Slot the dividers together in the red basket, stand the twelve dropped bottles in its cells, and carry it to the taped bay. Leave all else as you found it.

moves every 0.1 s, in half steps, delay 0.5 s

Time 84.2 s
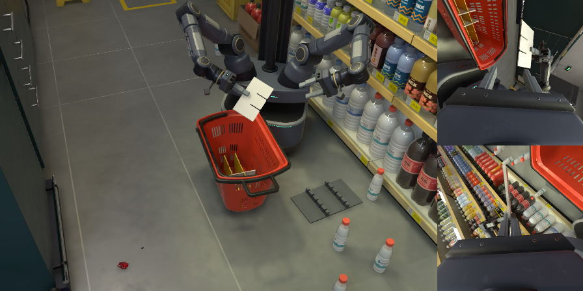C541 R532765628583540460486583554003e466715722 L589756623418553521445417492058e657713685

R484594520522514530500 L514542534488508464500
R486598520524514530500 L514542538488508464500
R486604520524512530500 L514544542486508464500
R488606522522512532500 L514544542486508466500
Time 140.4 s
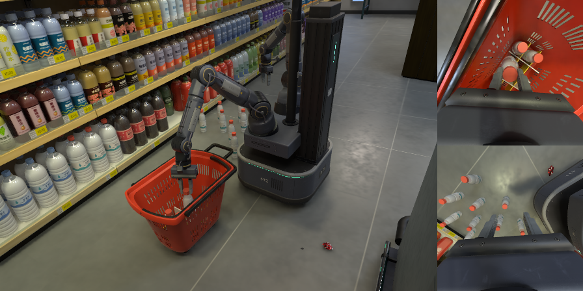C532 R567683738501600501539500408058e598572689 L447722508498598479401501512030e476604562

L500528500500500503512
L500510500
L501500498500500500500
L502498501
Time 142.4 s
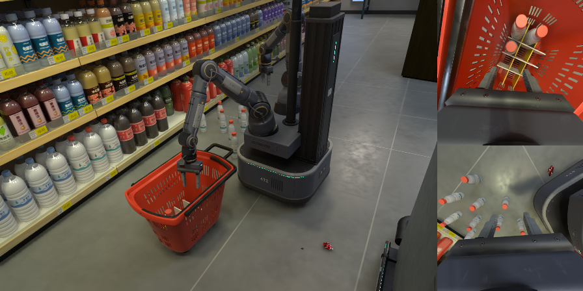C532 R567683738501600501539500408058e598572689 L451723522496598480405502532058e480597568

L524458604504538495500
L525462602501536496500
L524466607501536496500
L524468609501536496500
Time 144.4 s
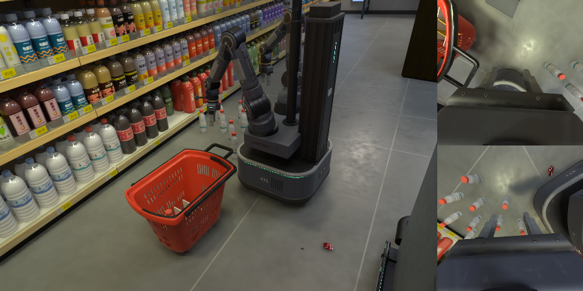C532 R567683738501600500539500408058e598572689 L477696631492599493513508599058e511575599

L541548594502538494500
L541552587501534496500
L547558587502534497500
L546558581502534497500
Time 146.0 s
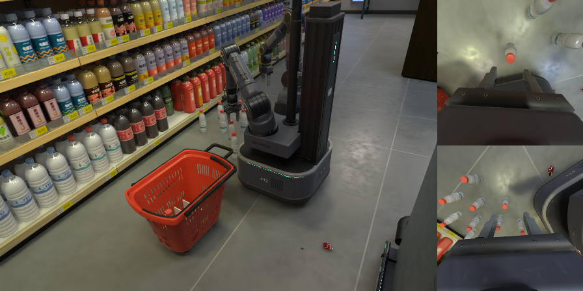C532 R567683738500600500539500408058e599572689 L508731694500600499584500554058e508605653

hold
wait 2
L502520501
L502546504
L500572503
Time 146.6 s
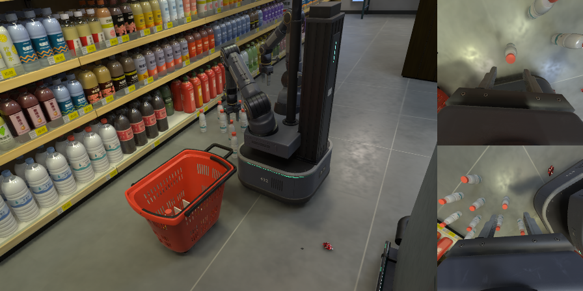C532 R567683738500600500539500408058e598572689 L507730694500600500584500554058e508605653

L500584503
L500580500
L500562500502500501467
L500544500
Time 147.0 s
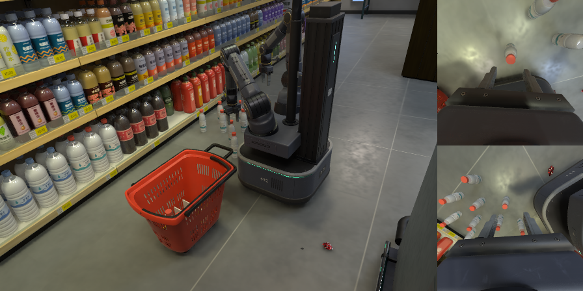C532 R567683738500600500539500408058e598572689 L507733694500600499584500554058e508606654

L500534500
L500518500
hold
hold
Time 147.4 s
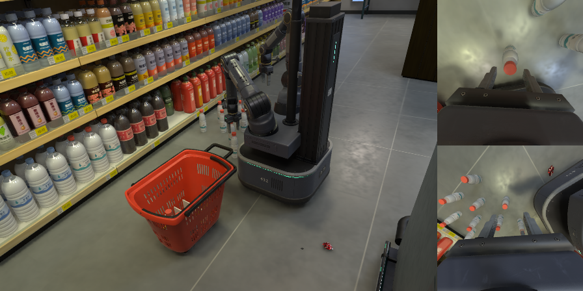C532 R567683738500600500539500408058e599572689 L507748695500600499584500554058e507619661

hold
hold
hold
R499512517500494500500 L500472500500500500493
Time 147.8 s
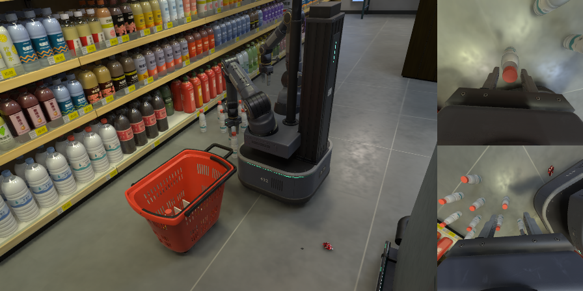C532 R567683738500600500539500408058e599572689 L507756695500600500584500554040e508625664

R499528537500486500500 L498442499500498500504
R501546558500480500500 L495410494501490498500
R500556573500474500500 L491394483500480500500
R499564580500472500500 L483388469500476500500
R501566581502472501500 L478390460500476500500e490414427
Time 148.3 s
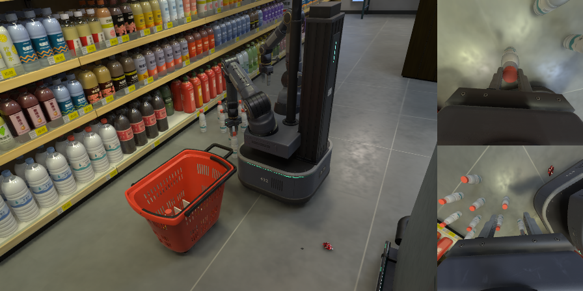C532 R567683738500600500539500408058e598572689 L507755695500600500584501554030e508625664

R500564578502474501500 L472396451500478500500
R499560580502474501500 L469402446500480500500
R499562580502472501500 L465406438498482499500
R499562580502472501500 L463410434498482499500
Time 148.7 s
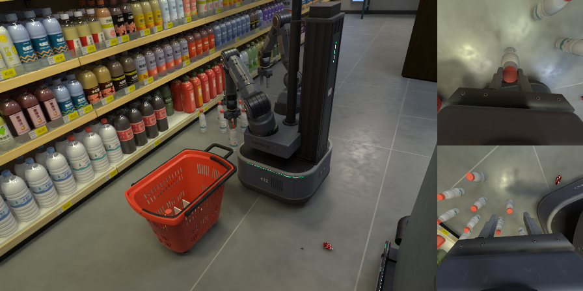C532 R567693751501600500553499415058e584576698 L506737693500600500579500561030e508612658

R499560580502472501500 L462414431500482500500
R499560580502472501500 L461416430500482500500
R499560580500474500500 L460420427500484500500
R499558577500474500500 L456424423499484502500
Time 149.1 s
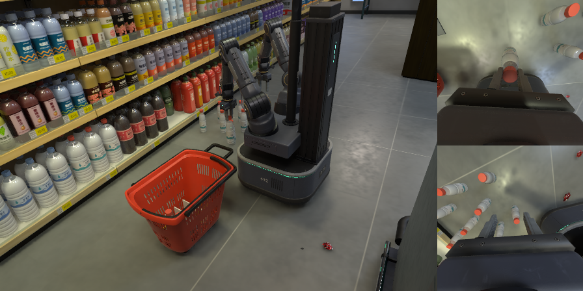C532 R567707768501600500568499427058e575587716 L500716682500600500568500573030e507594641

R500546563502478501500 L455428420499482502500
R500534546502484501500 L455428418498482499500
R500516523503492500500 L453432416498484499500
L452436415500484500500
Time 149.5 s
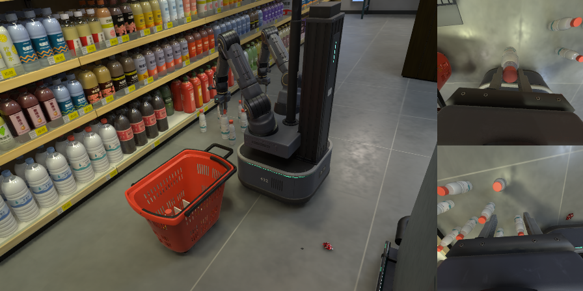C532 R566721785500600500582500442058e572602731 L492699668500600500559499581030e506582621

L453440413499484502500
R500496500 L453444411500484500500
L452448408500484500500
L451450407499484502500
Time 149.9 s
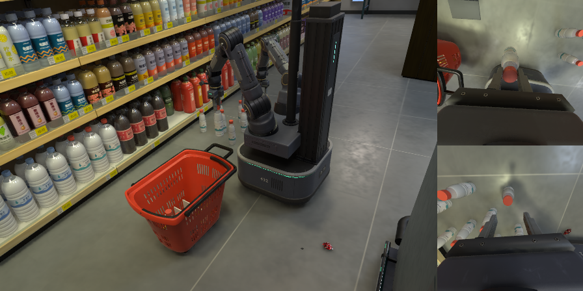C532 R566730797500600499589500454058e572615741 L483684652501600500548500588030e509576600

L451454407499484502500
L452458405500484500500
L451460399500484500500
L452464398499482502500
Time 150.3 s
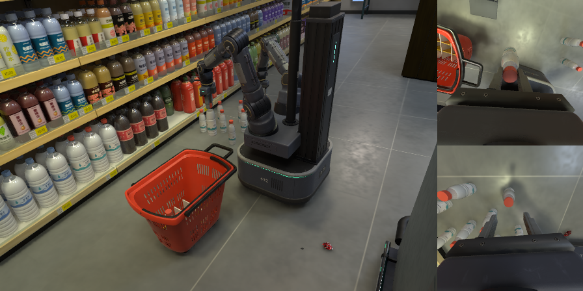C532 R566730797500600500589500454058e572616742 L473672634501600501538499593030e513575581

L453470396499482502500
L455474398498484499500
L453478393498482499500
L456482393499482502500
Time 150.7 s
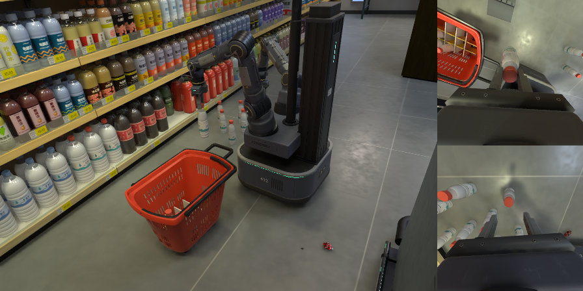C532 R566730797500600500589500454058e572616742 L463663614500600501527499596030e519575569

L459486393499482502500
L462490392500482500500
L461496390500482500500
L466498390499482502500
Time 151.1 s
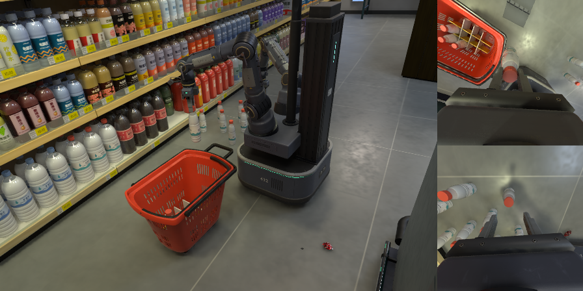C532 R566730797500600500589500454058e572616742 L453658593501600500515500599030e522576565

L468502390499482502500
L471504390499482502500
L473508384499486502500
L479510386499492502500
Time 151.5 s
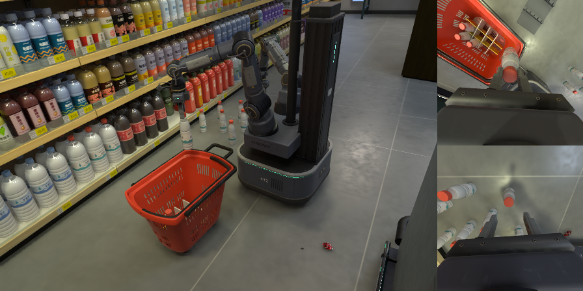C532 R566730797500600500589500454058e572616742 L444655570501600501501499600030e520576567

L485514385498496499500
L488514390
L492512408
L497508432
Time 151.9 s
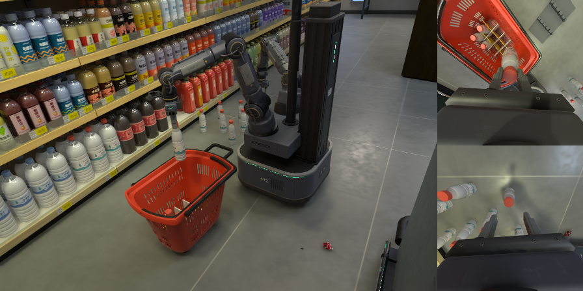C532 R566730797500600500589500454058e572616742 L438657548500600500489500599030e510577574

L501502466
hold
L500496500
hold
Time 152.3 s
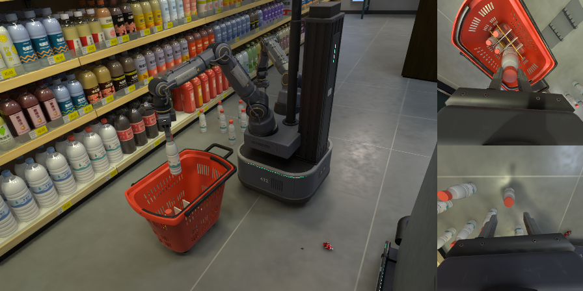C532 R566730797500600500589500454058e572616742 L434660525501600500486500599030e494584574

R500500500
R501520506 L503516500
R503546512 L503542500e486508505
R504578511 L503572500e476516505
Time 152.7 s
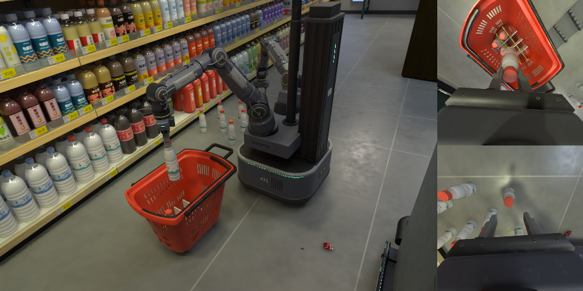C532 R566730797500600500589500454058e572616742 L434661518501600500487500599030e489588571

R502596507 L504590498e472522501
R500600503 L504604498
R502582501502500501467 L503602500
R502562501 L503602500
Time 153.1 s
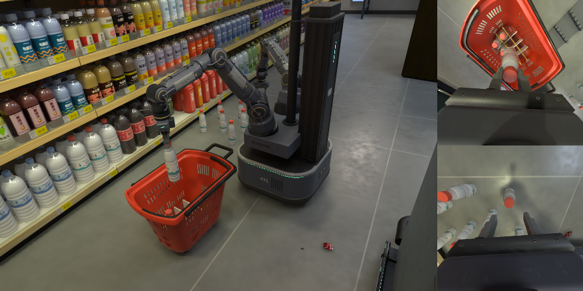C532 R566733798500600500589500454058e572617742 L434664518501600500486500599030e489588571

R500544500 L502602501
R500522500 L500602500
R500508500 L500604500
L501594498
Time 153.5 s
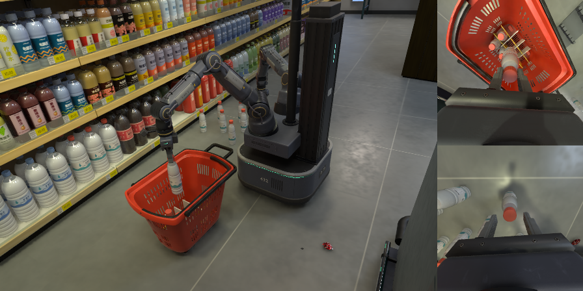C532 R566752799500600500589500454058e571632748 L434683518501600500486500599030e483593571

L503586500
L501570498e473546492
R501502498500500500492 L500562500
L500568500
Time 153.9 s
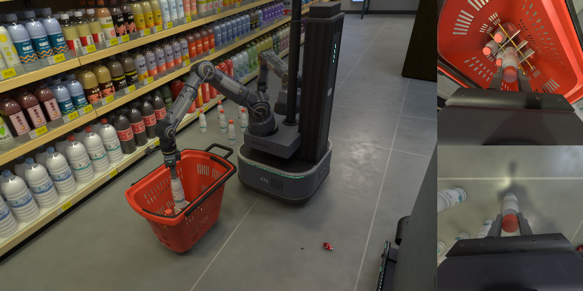C532 R567759799500600501589500454032e571640750 L434706518501600500486500599030e475601569

L502584501
R501500498 L502588501
R501496498 L500578500
R501494498 L500552500
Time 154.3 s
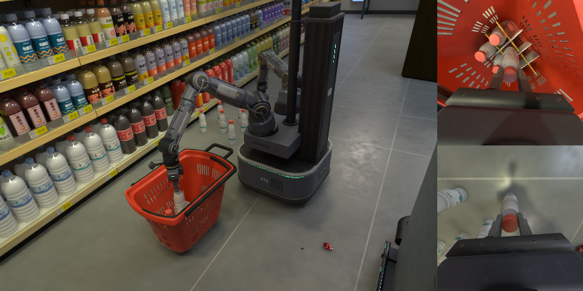C532 R566759799500600501589500454032e571640750 L435723518501600500486500599030e469612566

L500532500500500503512
L501512498
L501504498500500500500
hold
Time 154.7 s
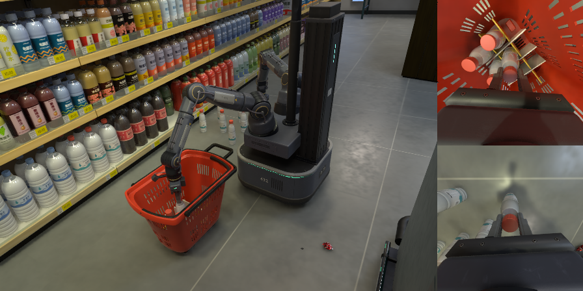C532 R566759799500600501589500454031e571640750 L435741518501600500486500599030e464623563

hold
hold
hold
hold
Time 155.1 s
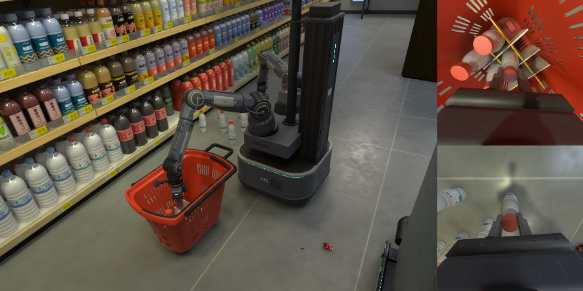C532 R567759799500600500589500454031e571640750 L435747518500600500486500599031e463629560

hold
hold
L502498501
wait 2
L502500501
hold
R500496500 L500498500
R500476500 L500480500
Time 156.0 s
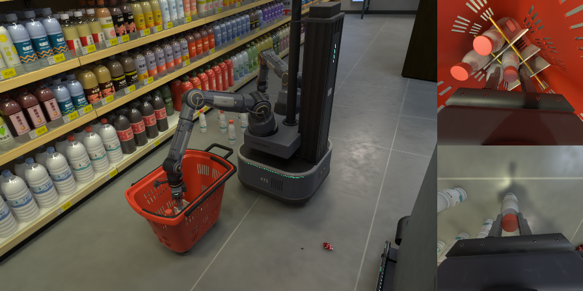C532 R567759799500600501589500454031e571639750 L435747518500600500486500599042e463629561

R500452500 L500456500500500500516
R501436498500488500500 L500428500500498500500
R499436494497474500500 L501410498500496500500e517440523
R494438491499466502500 L500398500500492500500
R493442487500462500500 L500396500500490500500
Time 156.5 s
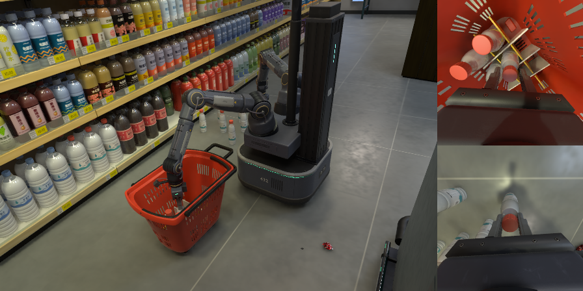C532 R567759799500600501589500454031e571639750 L435747518500600500486500599042e463629561

R493444480500462500500 L501398498500488500500
R489444474500460500500 L501396498500486500500
R485442471500460500500 L500398500501484498500
R483444467500462500500 L500398500501484498500
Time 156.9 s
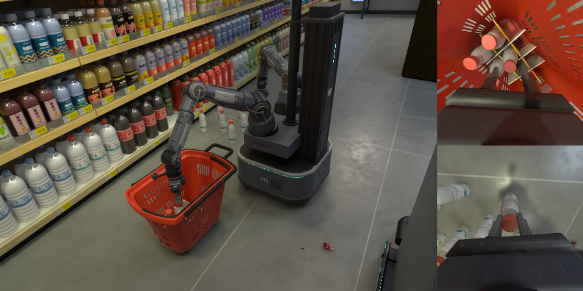C532 R567748799500600500592500462031e572630748 L435734518500600500485500599058e465620564

R479442461500462500500 L500398500500484500500
R477444457500462500500 L501400498500484500500e531460519
R474444455499460502500 L503418500500486500500e523472515
R472444451499460502500 L500436500500490500500
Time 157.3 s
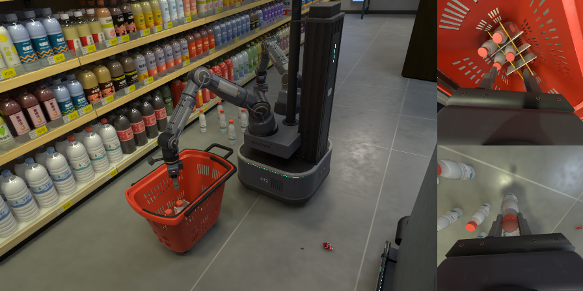C532 R565737795500600500599500489031e574619744 L435713518500600499477501597058e472606568

R469444448500462500500 L500464500
R466444446500462500500
R464446445500460500500
R461448445500462500500
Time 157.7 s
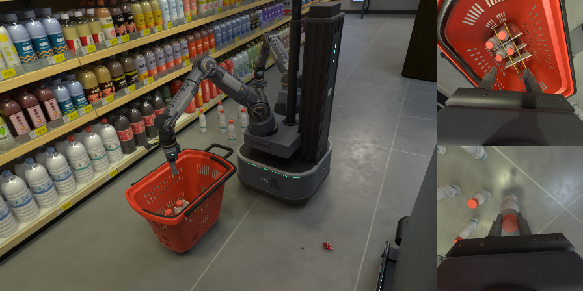C532 R561726787500600500599500516031e575608737 L435692518500600500466500594058e479597572

R457446442500462500500e500462457
R455448440499462502500
R455450438499460502500
R453450439500462500500
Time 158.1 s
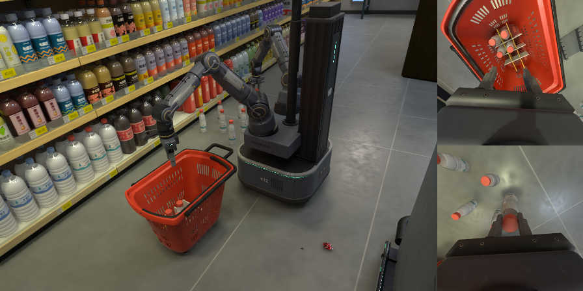C532 R554715776500600500590500543031e577598729 L435683518500600500462501592058e481594573

R451450439500462500500
R446452439500462500500
R443454436499460502500
R443454436500460500500
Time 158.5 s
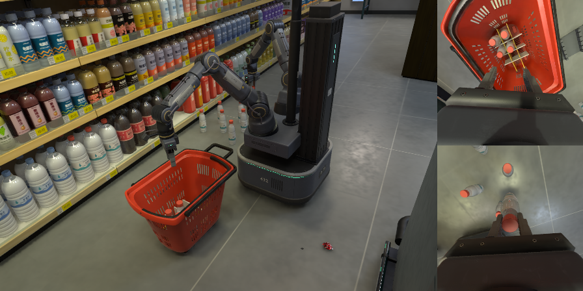C532 R545704765500600500575500567031e578589720 L435683518500600500462501592058e481594573

R443454436500462500500
R440454437500462500500
R439456438499462502500
R438458440499462502500
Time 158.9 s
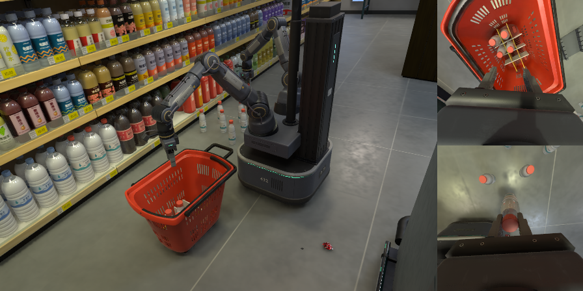C532 R535694752500600500553500585031e580584713 L435683518500600500462501592058e481594573

R436460439499460502500
R435460437500460500500
R435460437500460500500
R433460436499460502500
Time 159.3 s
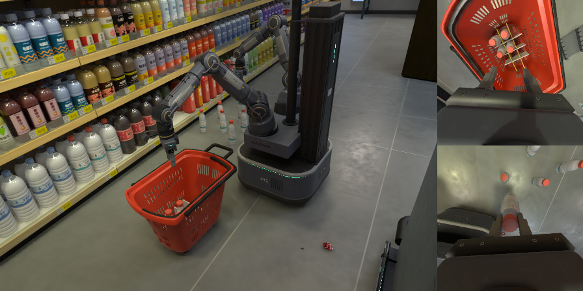C532 R524686740501600500531499595031e579581708 L435684518500600500462501592058e481594573

R435464440499462502500
R433464439500462503500
R434464442502462501500
R434466442500462500500
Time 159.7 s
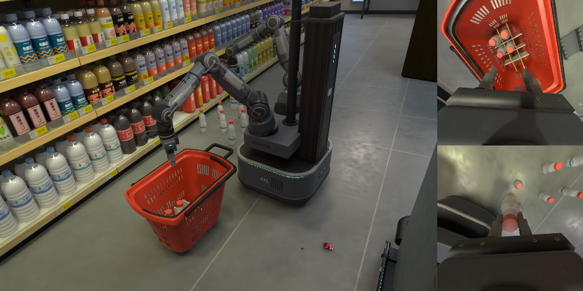C532 R510677726501600500500500600031e575581705 L435684518500600500462500592058e481594573

R434466442500460500500
R435468440499460502500
R438468440499462502500
R439470441499462502500
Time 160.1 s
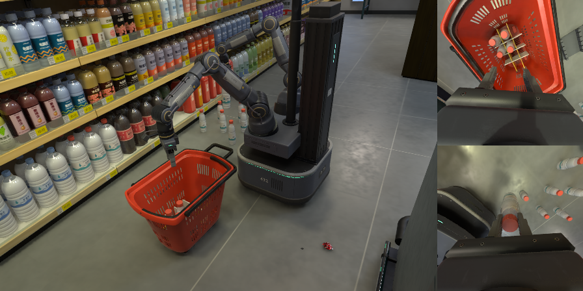C532 R496670713500600500472500596031e568583703 L435684518500600500462501592058e481594573

R451474452500468503500
R461478462500476503500
R479486479500486500500
R492494491500494500500
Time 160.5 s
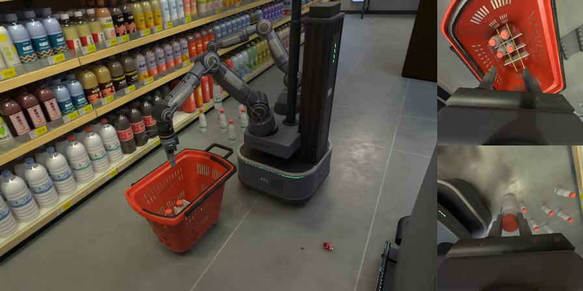C532 R482664701501600500446500584031e558586699 L435684518500600500462500592058e481594573

hold
hold
hold
B498502507
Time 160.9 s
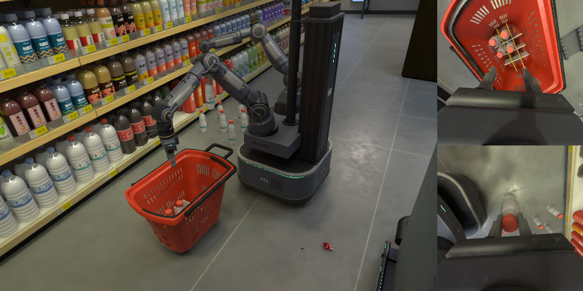C532 R471659691500600500429500570031e549590695 L435684518500600500462500592058e481594573

B494506522
B489510541
B485514556
L503498500 B482516564
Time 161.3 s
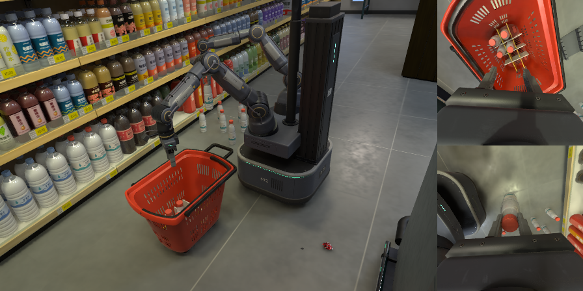C532 R470658689500600500427500568031e548591694 L435684518500600500462500592058e481594573

B482516566
B483515564
B486513552
B490510538
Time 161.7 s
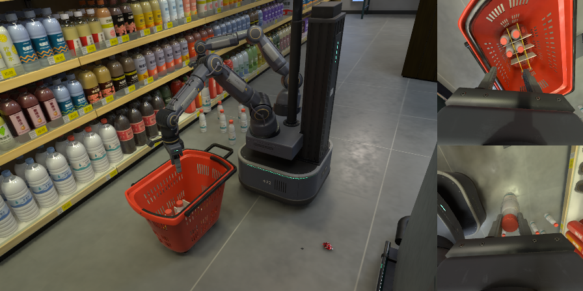C532 R467658680500600500423500564031e544591689 L441684507500600499456501590058e485594564

B495505519
B499504510
B501508516
B501515530
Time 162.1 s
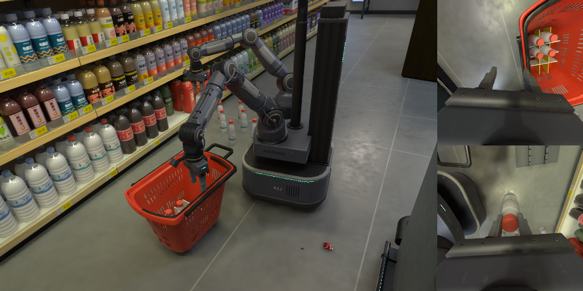C532 R460658645500600500412500547031e534591672 L470684471500600500439500579058e499594539

B500523544
B500529555
B500534565
B500537574
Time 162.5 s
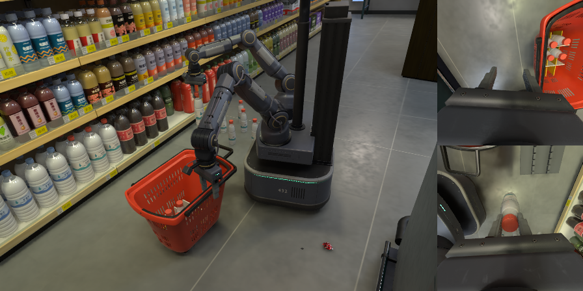C532 R459658636500600500409500542031e531591665 L479683462500600500435500576058e506594529

B500539577
B500539578
B500539577
B500537573
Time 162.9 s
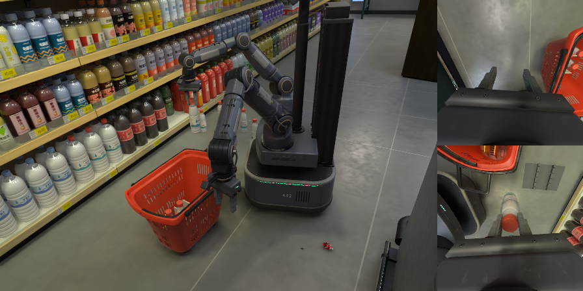C532 R453658609500600500404500529031e522591650 L497684439500600500425501566058e512594513

B500534565
B500529556
B500523546
B501516533
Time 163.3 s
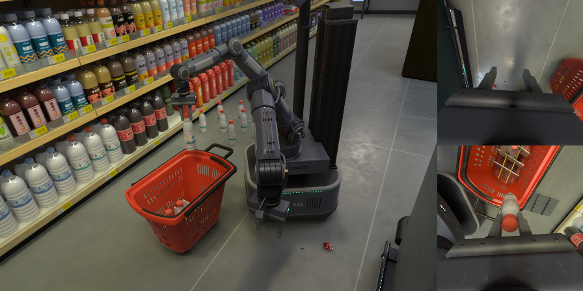C532 R450658564500600500400500507031e509591621 L531684408501600500412500548058e530594484

B501509518
hold
R500496503
hold
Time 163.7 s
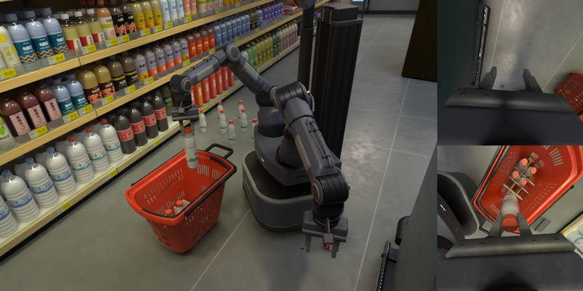C532 R456658528500600500401500489031e504591593 L563684390500600500405500531058e550594463

hold
hold
R499524504
R496554505
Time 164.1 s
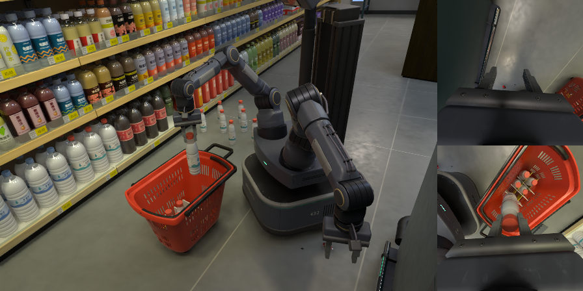C532 R459658519500600500401500484031e503591583 L572684386500600500404500527058e557594456

R494584508
R495598506
R495610506
R496610505
R499608504
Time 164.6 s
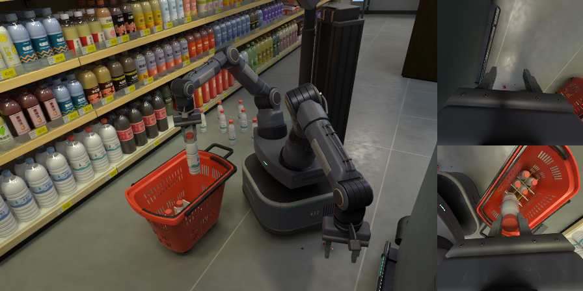C532 R459660519500600500401500484031e503591584 L572684386500600500404500527058e557594456

R500610503
R500608503
R502608501
R502606501
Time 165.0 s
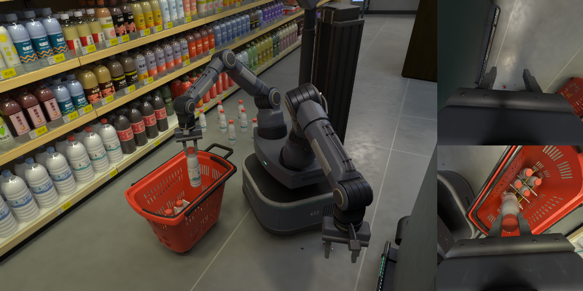C532 R457680521500600500401500485031e498596582 L572684386500600500404500527058e557594456

R502598501
R502576501
R502564501
R500574500
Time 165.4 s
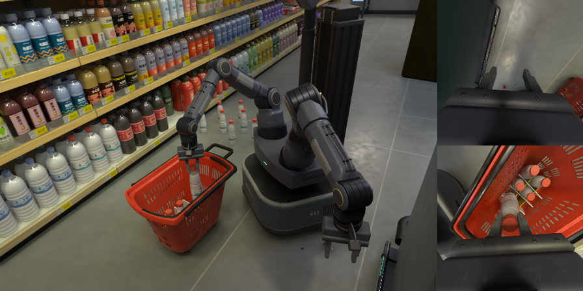C532 R457703521500600500401500485031e493604578 L572684386500600500404500527058e557594456

R499588502
R500590503
R502580501
R500554500
